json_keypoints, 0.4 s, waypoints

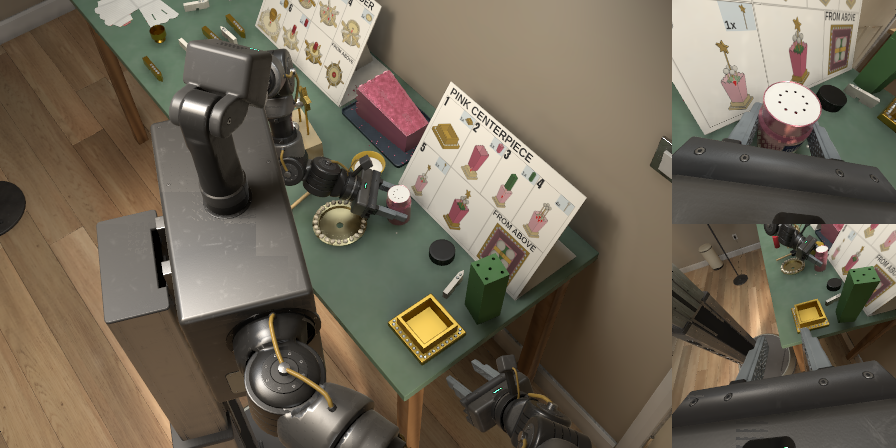R 374 -170 270, -26 78 -57, 95 31 0, 45. L 423 368 47, 84 -35 -41, -38 -92 0, 58. Base. Camera 91 -679 1565, 9 56 -82, 97 -24 -6
{"right": {"points": [404.9, -264.1, 338.3, 343.5, -180.1, 270.3, 405.0, -159.9, 270.6]}, "left": {"points": [321.8, 410.4, 95.6, 408.2, 332.4, 46.8, 437.9, 404.4, 46.6]}, "base": [0.0, 0.0, 0.000]}

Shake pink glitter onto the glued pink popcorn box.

{"right": {"points": [404.4, -264.4, 338.6, 343.0, -180.4, 270.7, 404.5, -160.2, 270.9]}, "left": {"points": [321.2, 410.4, 95.4, 401.6, 317.7, 46.6, 443.5, 419.3, 46.5]}, "base": [0.0, 0.1, 0.000]}
